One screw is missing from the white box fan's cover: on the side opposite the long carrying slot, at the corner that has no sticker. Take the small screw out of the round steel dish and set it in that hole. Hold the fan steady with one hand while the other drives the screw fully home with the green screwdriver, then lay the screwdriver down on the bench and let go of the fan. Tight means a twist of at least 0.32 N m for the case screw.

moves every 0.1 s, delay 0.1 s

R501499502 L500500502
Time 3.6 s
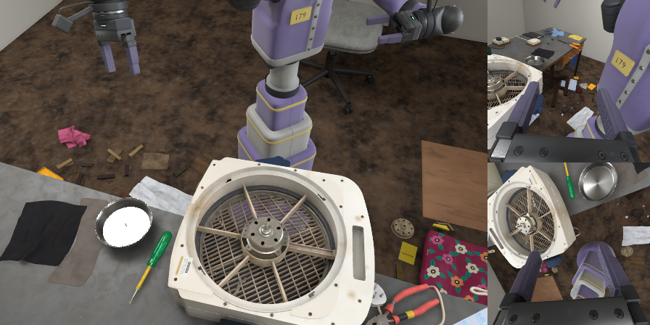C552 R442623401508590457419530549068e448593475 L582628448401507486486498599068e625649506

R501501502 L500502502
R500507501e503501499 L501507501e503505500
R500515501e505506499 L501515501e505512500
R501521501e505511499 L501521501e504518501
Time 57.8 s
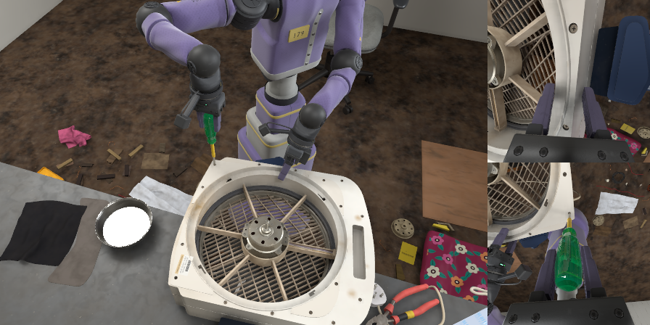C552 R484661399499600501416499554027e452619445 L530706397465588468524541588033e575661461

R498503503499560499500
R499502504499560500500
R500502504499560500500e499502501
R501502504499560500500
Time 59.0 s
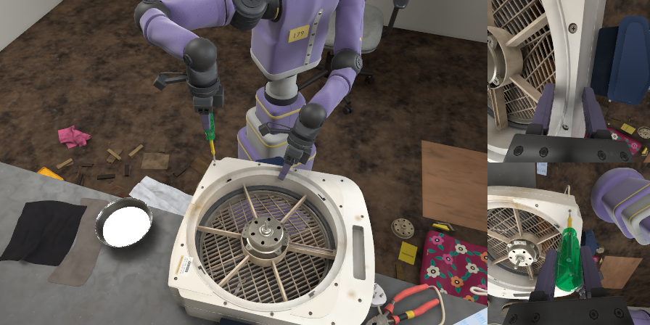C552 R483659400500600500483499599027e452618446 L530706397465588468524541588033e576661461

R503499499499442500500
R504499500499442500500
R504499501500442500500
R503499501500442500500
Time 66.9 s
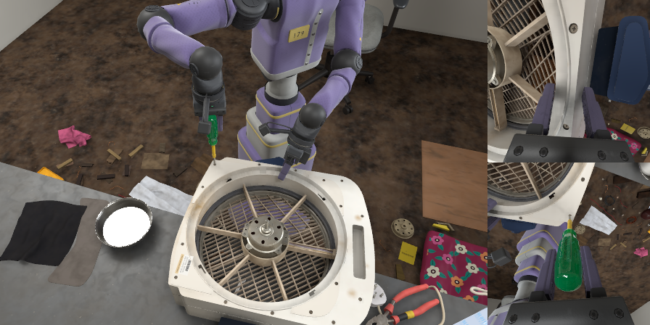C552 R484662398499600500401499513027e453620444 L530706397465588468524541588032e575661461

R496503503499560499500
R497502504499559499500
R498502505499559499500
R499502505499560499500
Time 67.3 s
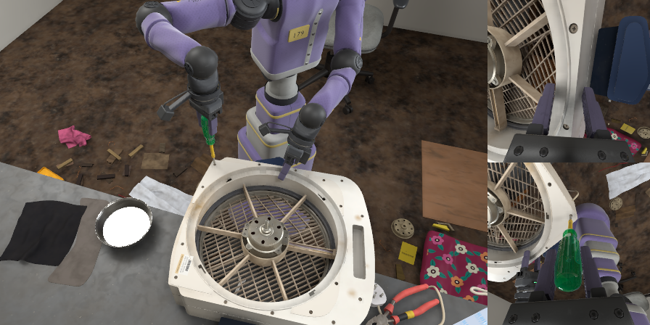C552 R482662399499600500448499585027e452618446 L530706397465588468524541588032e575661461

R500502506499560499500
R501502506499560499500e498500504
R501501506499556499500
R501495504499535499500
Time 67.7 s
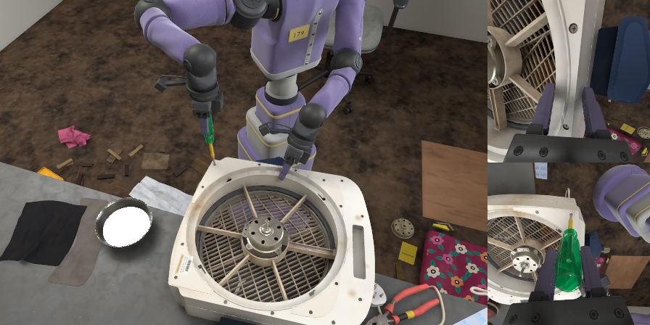C552 R482662401499600501534500594027e451617448 L530706397465588468524541588032e575661461

R501489502499508499500
R501490499500477500500 L501500502
R501495497500454500500
R501498497500444500500
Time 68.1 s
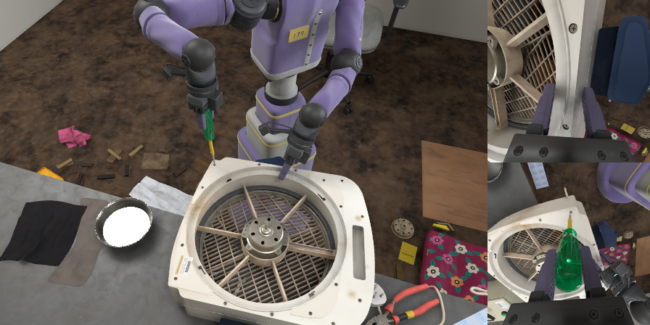C552 R482659401500600501528500596027e451618447 L530705397465588468524541588032e576661461

R502499497500442500500
R503499497500442500500
R505499498499442500500
R506499499499442500500
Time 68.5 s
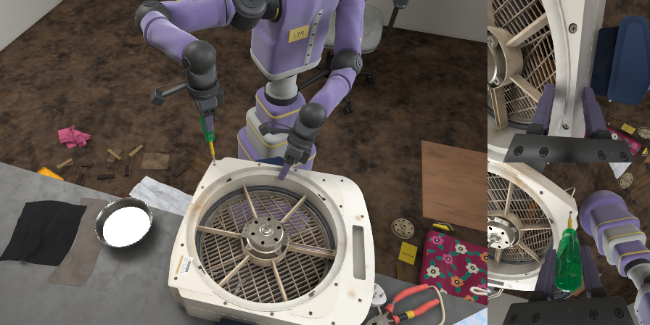C552 R483659399500600501443499582027e452619445 L530705397465588468524541588032e576661461

R506499500500442500500
R506499501500442500500
R505499502500442500500
R505499503500442499500
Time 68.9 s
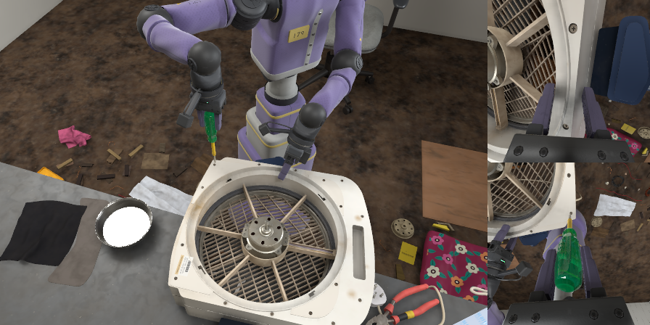C552 R485659398499600500400499507027e453620443 L530705397465588468524541588032e576661461

R505499504500442499500
R505499506500442500500
R504499507500442500500
R502499507500442500500
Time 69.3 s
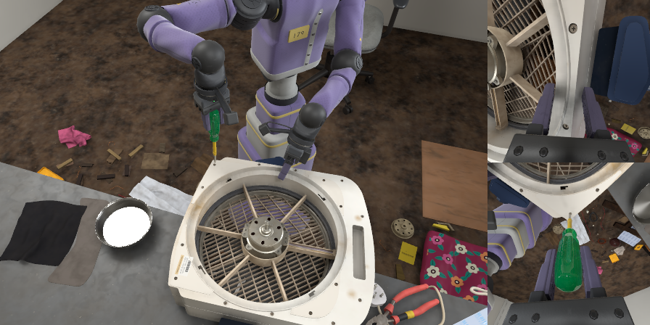C552 R487659399499600500432500426027e453620444 L530705397465588468524541588032e576661461

R501499507500442500500
R500499507500442500500e499501501
R499499506501442500500e499503501
R497499506501442500500e499500502
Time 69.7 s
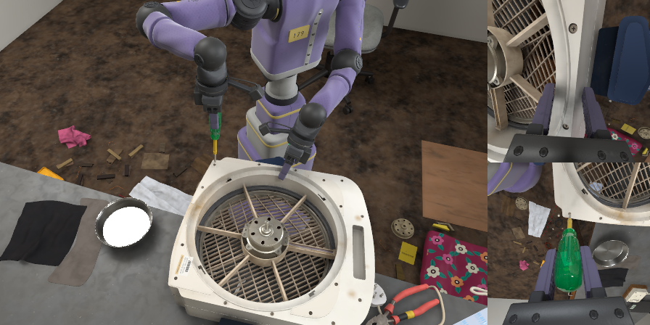C552 R487659402500600500515500401027e452619445 L530705397465588468524541588032e576661461

R496500506500442500500e498499504
R496499505500442500500
R496499503500442500500
R495499502500442500500
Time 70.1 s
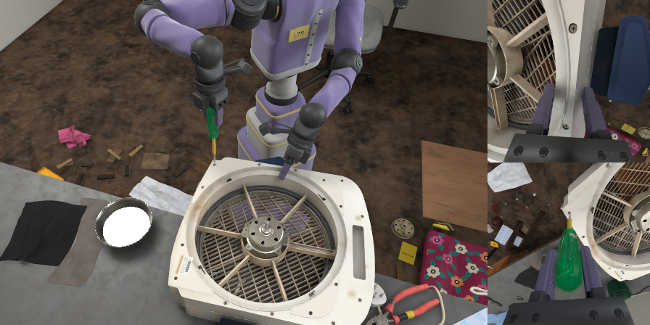C552 R485659403500600500587500450027e451618448 L530705397465588468524541588032e576661461

R495499501500442500500
R495499500500442501500
R496499500500446501500
R498499500500466500500
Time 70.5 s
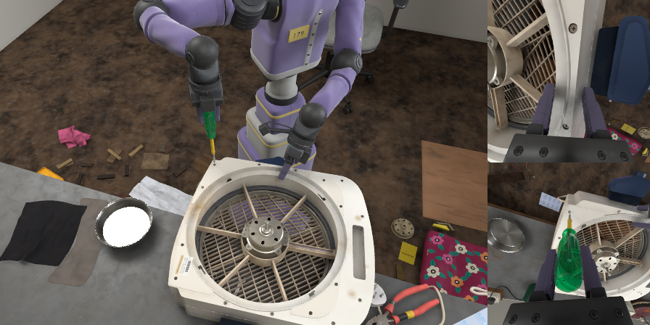C552 R483659403500600500594500535027e451618449 L530705397465588468524541588032e576661461

R500499501
hold
R501499502499500500500
hold
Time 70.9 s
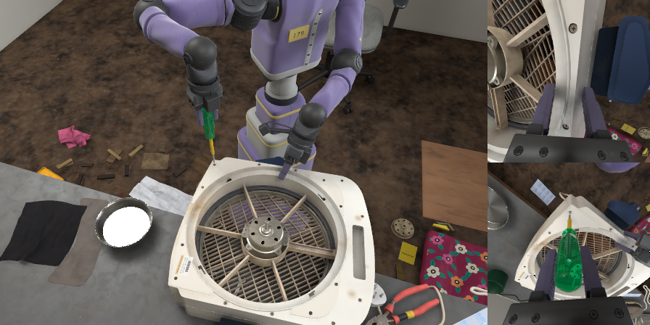C552 R483659403500600500585500553027e451618449 L530705397465588468524541588032e576661461

hold
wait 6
R500498501500499500500
hold
R501499502
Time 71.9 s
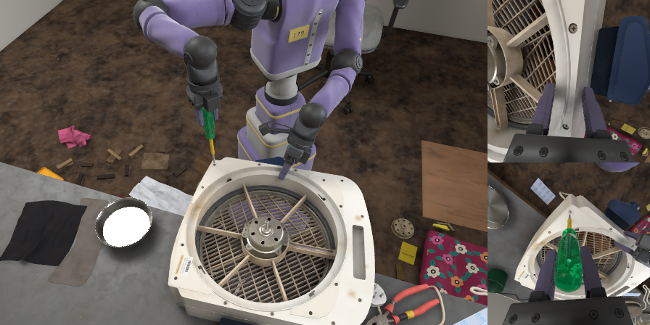C552 R482659403500600500584500554027e451618449 L530705397465588468524541588032e576661461

hold
hold
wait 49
R500501503
R500504503
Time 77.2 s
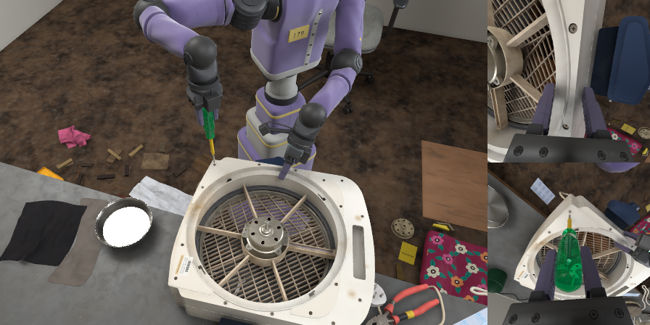C552 R483659403500600500584500554027e451617449 L530705397465588468524542588032e576661461

R500504503
R500503502
R500505502
R501507502500504500500
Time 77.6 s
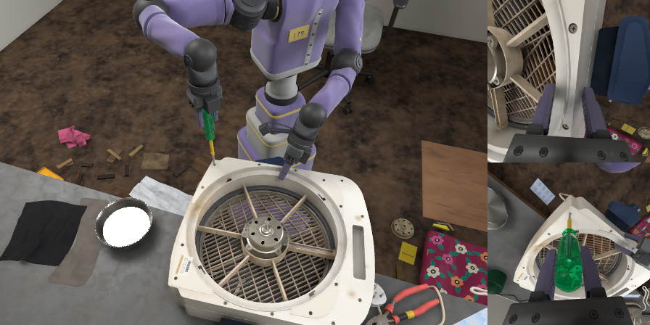C552 R482662403500600500584500554027e450617450 L530705397465588468524541588032e576661461

R503504502500525501500
R504503502500547501500
R504503502500557500500
R505503501499560500500
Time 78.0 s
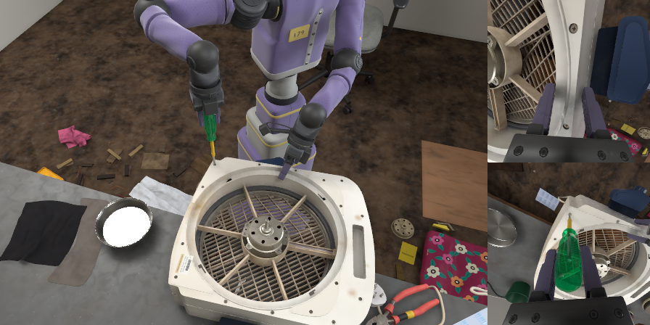C552 R484662404500600501600500509027e451617449 L530706397465588468524541588032e575661461

R505503500499560500500
R505503499499560500500e501507495
R504503498500560500500
R504503497500559500500
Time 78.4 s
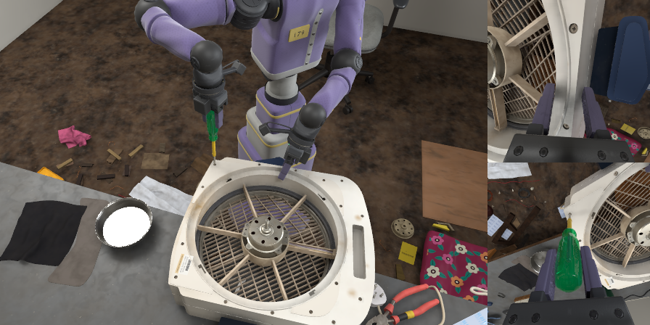C552 R486662403500600500569500428027e451619447 L530706397465588468524541588032e575661461

R503503497499559501500
R502503497499560501500
R500503496499560500500
R499503496499560500500
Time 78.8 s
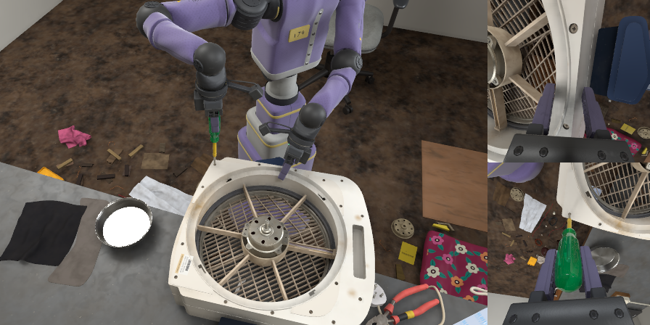C552 R487662401500600500487500401027e452620445 L530706397465588468524541588032e575661461

R499503496499560500500
R498503497499560500500
R497503498499560500500
R496503498499560500500
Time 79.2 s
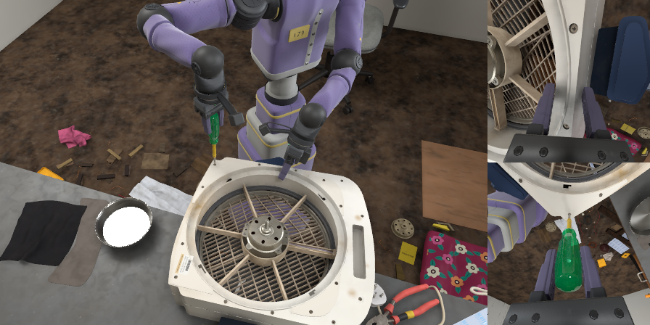C552 R486662399500600500414500449027e452620444 L530706397465588468524541588032e575661461

R496503499500560500500
R496503501500559501500
R496503502499559501500
R495503503499560500500
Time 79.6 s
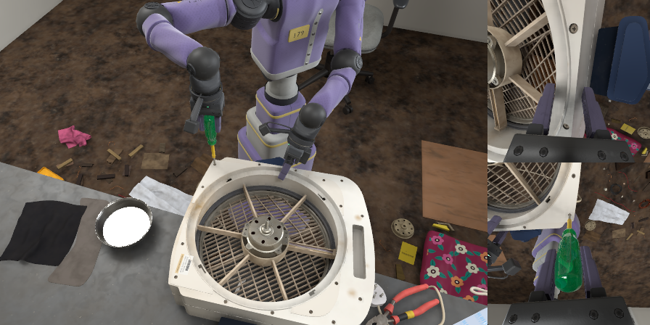C552 R484663399500600501406499534027e452619445 L530706397465588468524541588032e575661461

R496503504500560500500e498501503
R497503505500560500500
R498503506500560501500
R499503506500560500500
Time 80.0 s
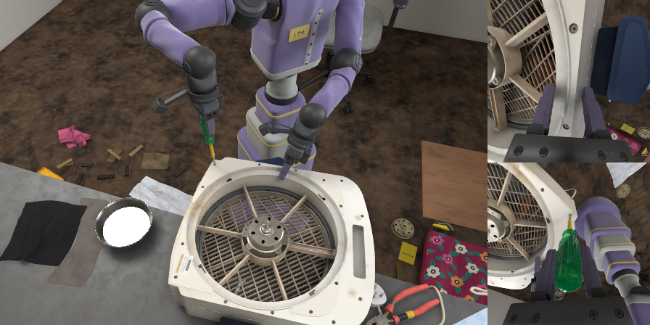C552 R482663400500600500468500595027e451618447 L530706397465588468524541588032e575661461

R501503506500560500500
R502502506499556500500
R501495504499535500500
R501489501500509500500
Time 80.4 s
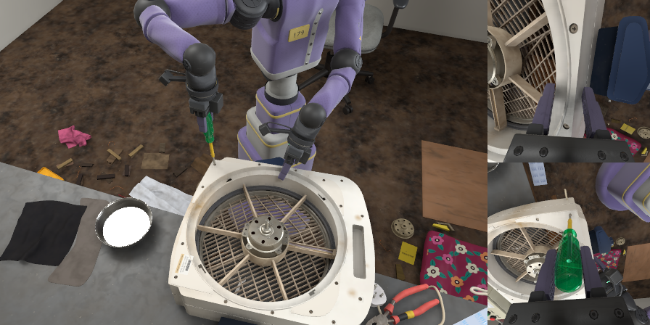C552 R482662402500600500548500588027e451616449 L530706397465588468524541588032e575661460

R500490500500478500500
R500495498500453500500
R501498497500444500500
R502499497500442500500
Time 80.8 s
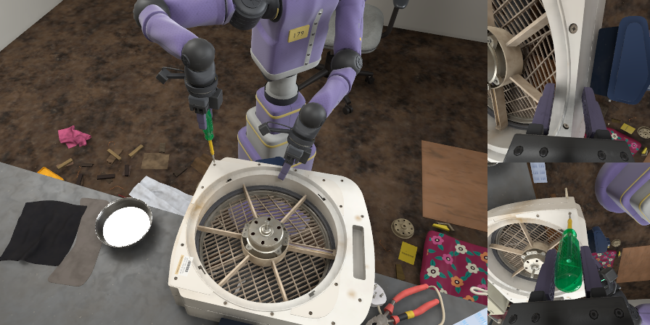C552 R481660401500600501507499600027e451617448 L530705397465588468524541588032e575661461

R503499497499442500500
R504499498499442500500
R505499499500442500500
R505499499500442500500
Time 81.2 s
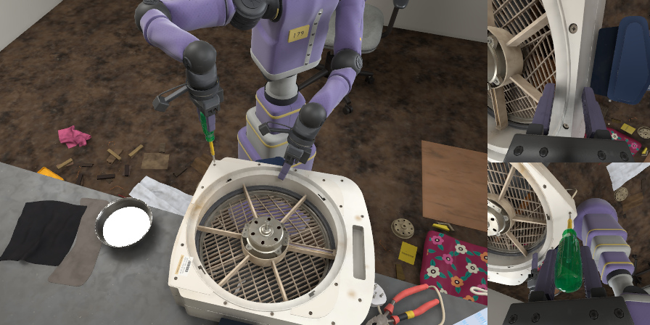C552 R483660399500600500426500568027e452619445 L530705397465588468524541588032e576661461

R505499500500442500500
R505499502500442500500
R506500503500442499500
R506499504500442499500
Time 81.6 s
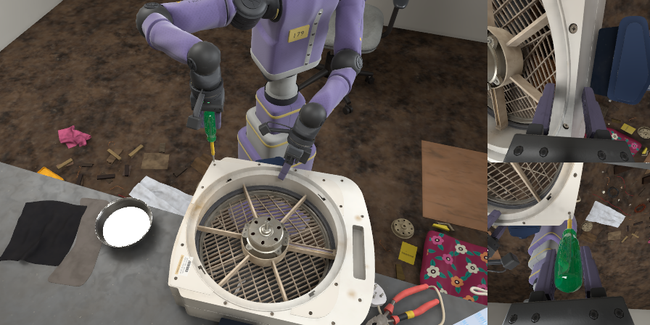C552 R485660399499600500401499485027e453619444 L530705397465588468524541588032e576661461

R505499505500442500500e500505497
R503499506500442500500
R502499506500442500500
R502499507500442500500
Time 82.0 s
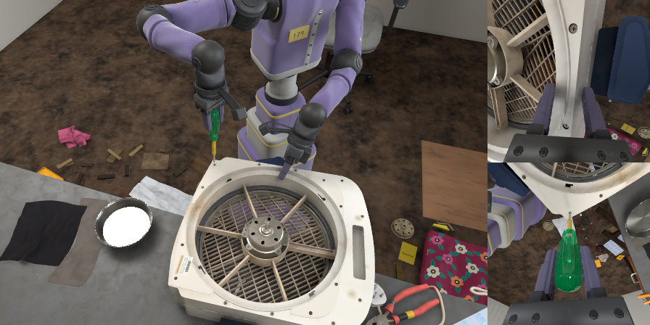C552 R486660400500600500450500413027e452620445 L530705397465588468524541588032e576661461

R501499506500442500500
R499499506501442500500
R498499506501442500500
R497499506500441500500
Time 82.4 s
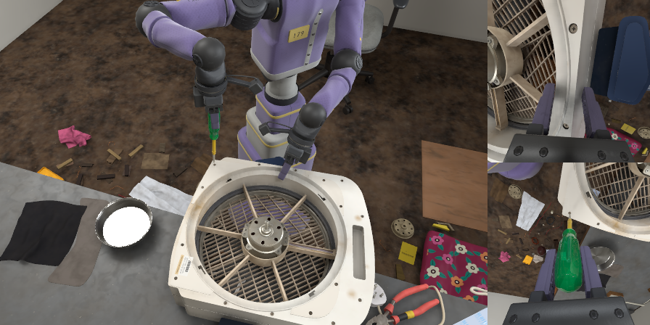C552 R486660402500600500536500407027e452618446 L530705397465588468524541588032e575661461

R496499505500442500500
R496499504500442500500e499501502
R496499503500442500500e499503501
R495499502500442500500
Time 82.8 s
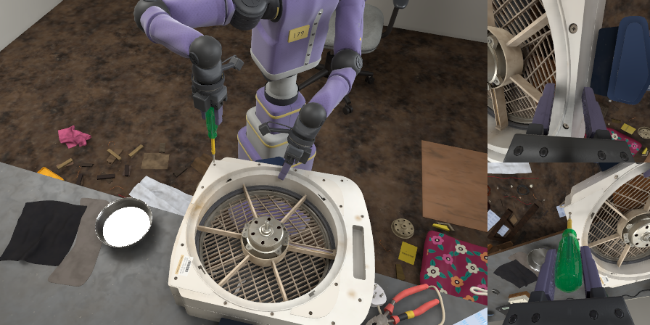C552 R485660404500600500595500470027e451618449 L530705397465588468524541588032e575661461

R495499500500441500500
R496499499500445501500
R498499500500467501500
R500499502500489500500
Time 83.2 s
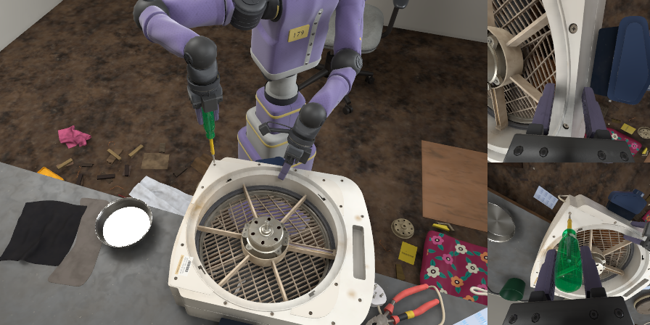C552 R482660403500600501587500549027e451618449 L530705397465588468524541588032e575661461

R501499502
hold
hold
hold
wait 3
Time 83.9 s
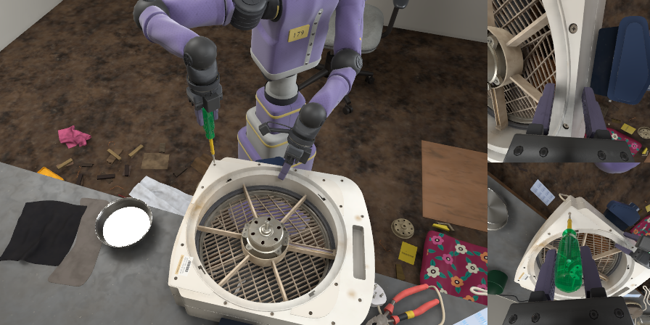C552 R482660403500600501585500553027e451618449 L530705397465588468524541588032e575661461

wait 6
R500499501499499500500
hold
R501499502
hold
hold
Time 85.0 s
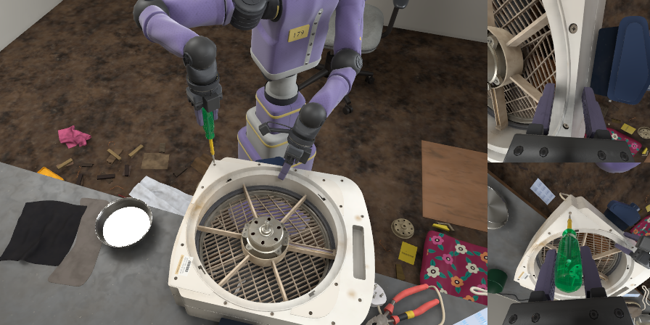C552 R482660403500600500584500554027e450618449 L530705397465588468524541588032e575661461

hold
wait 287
L501501502498499500516
hold
hold
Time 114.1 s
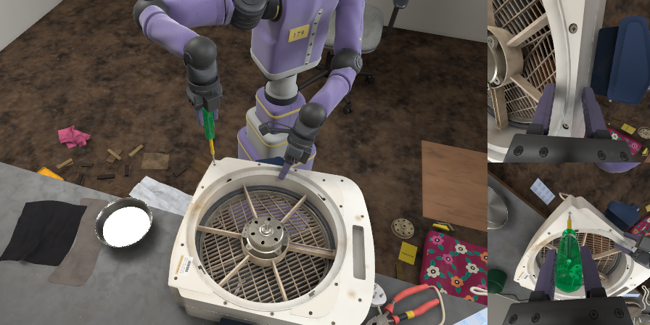C552 R482660403500600500584500554027e450618449 L530706397465588467523542588043e576662461

hold
hold
hold
L502499500504502502500
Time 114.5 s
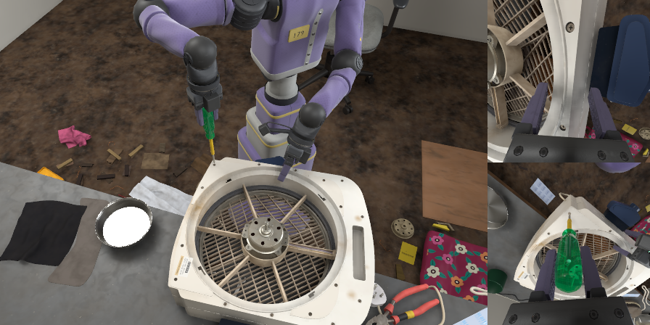C552 R482660403500600500584500554027e450617449 L530706397465587466523543587048e576662461

L503500499509503503500
L502501500509504503500
L502500502508504503500e493474485
L503498502
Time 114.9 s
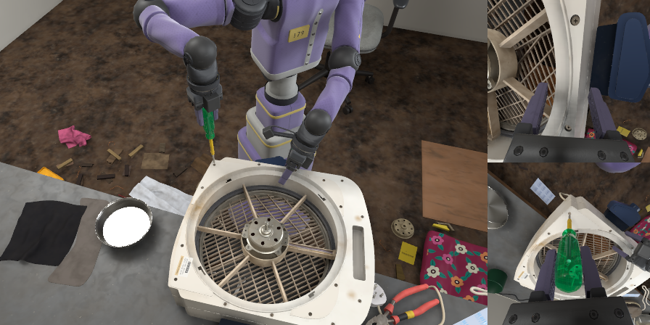C552 R482660403500600500584500554027e450617449 L530707396459589481527532591048e573654456

L505498500501499500500
hold
L501498504
hold
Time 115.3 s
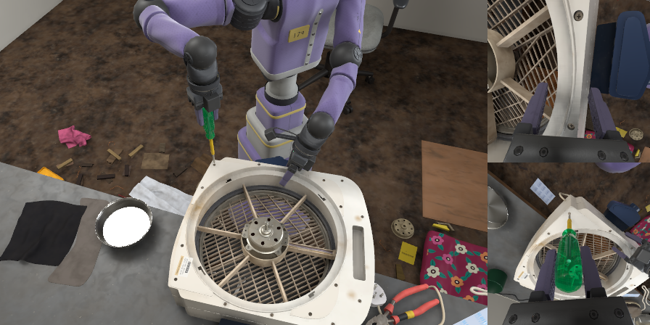C552 R482660403500600500584500554027e450617450 L531707395459589481526531591048e572652455

hold
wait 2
L501498504
hold
L501498504
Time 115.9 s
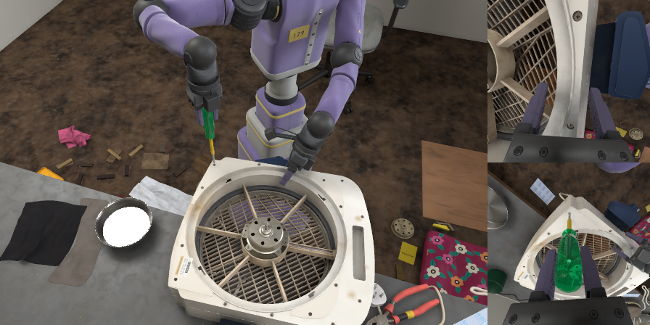C552 R482660403500600500584500554027e450617450 L531706395459589481526531591048e573653455

hold
hold
L501498503500500500460
L501498503500500500460
L501498503500500500460
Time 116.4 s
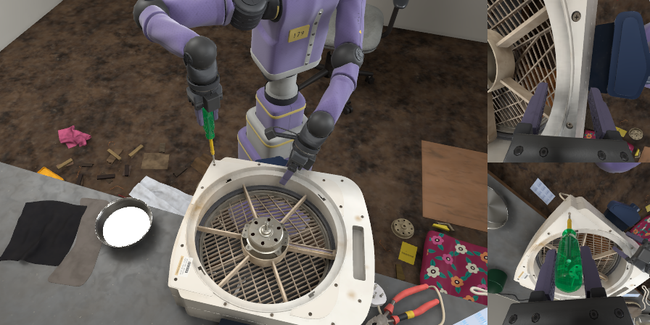C552 R482660403500600500584500554027e450617450 L531706396459589481526531591048e573653455

L501499503500500500460
L501498502
hold
hold
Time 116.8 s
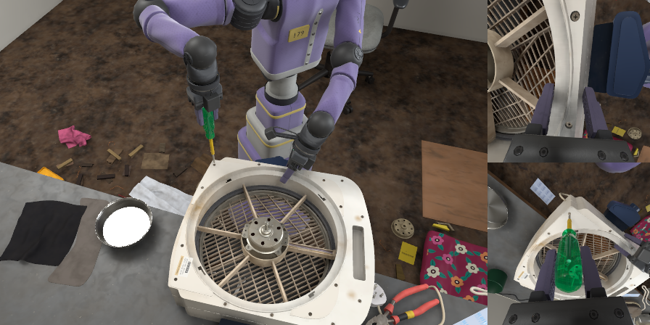C552 R482660403500600500584500554027e450618449 L531706396459590482526530592034e573652455

hold
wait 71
R500502501
R500505501
R500507502
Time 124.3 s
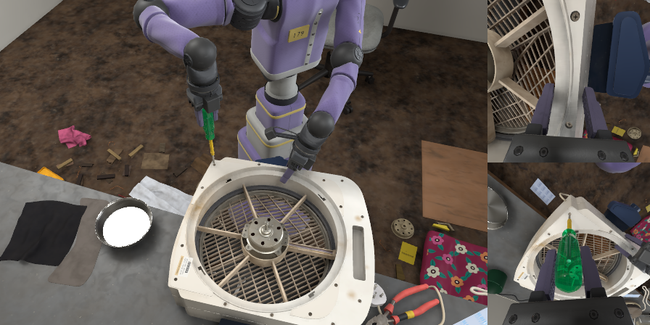C552 R482661403500600500584500554027e450618449 L531706396459590483526530592034e573652455

R501506502500504500500
R503504502500525501500
R505504502500547501500
R505503501500557500500
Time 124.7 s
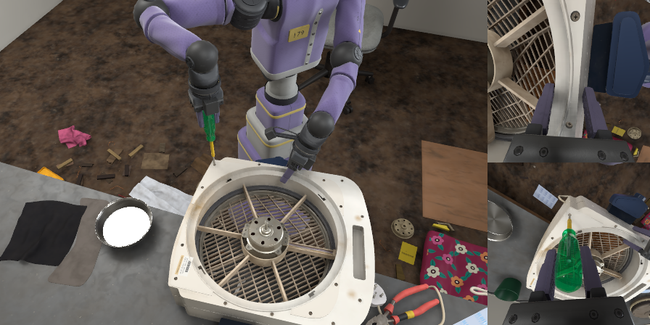C552 R483662404499600501598501520027e451618449 L531707396459590483526530592034e572652455

R505503498499560500500
R504503497499560500500
R502503497499560500500
R501503497499560500500
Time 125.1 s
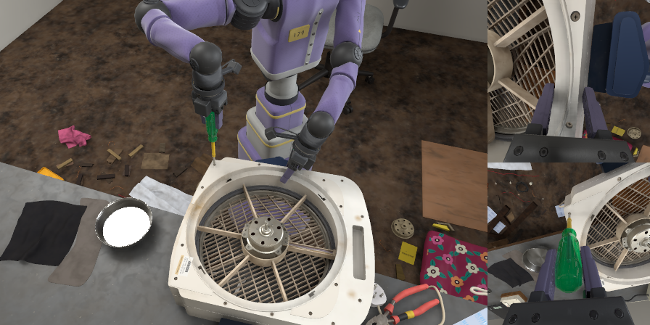C552 R485662402500600501577501436027e451618447 L531707396459590483526530592034e572652455

R499503497499560501500
R498503498499560501500e501506496
R497503500499560501500
R498503500499560501500
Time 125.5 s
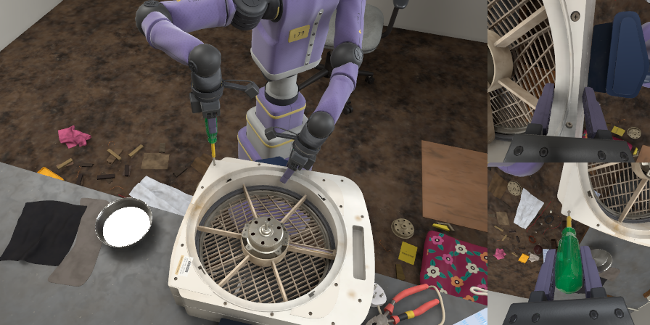C552 R484662401501600501498501400027e452619446 L531707396460590483526530592034e573652455

R499503501499559501500
R500503501499560501500
R500503501500560501500
R500503501500560501500
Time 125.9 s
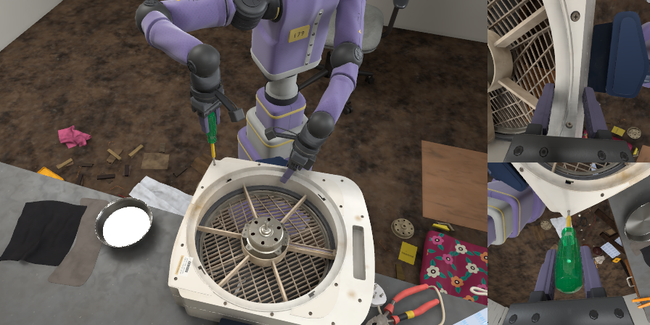C552 R484662400500600501421501439027e452619446 L531707396460590483526530592034e573652455

R500503502500560501500
R500503502500560501500
R500503502500560501500
R500503502500560500500
